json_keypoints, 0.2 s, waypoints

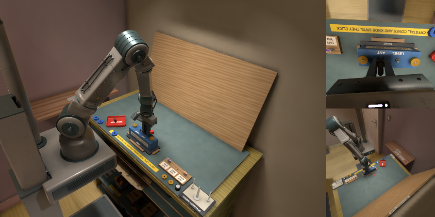R 415 -35 921, 0 0 -100, -17 99 0, 19. Base. Camera -179 -739 1700, 59 58 -56, 73 -68 7
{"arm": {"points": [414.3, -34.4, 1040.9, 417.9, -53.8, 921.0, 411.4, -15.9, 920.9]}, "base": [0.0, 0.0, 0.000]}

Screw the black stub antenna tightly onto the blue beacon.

{"arm": {"points": [414.2, -34.3, 1036.8, 416.3, -44.7, 916.9, 412.9, -24.9, 916.8]}}
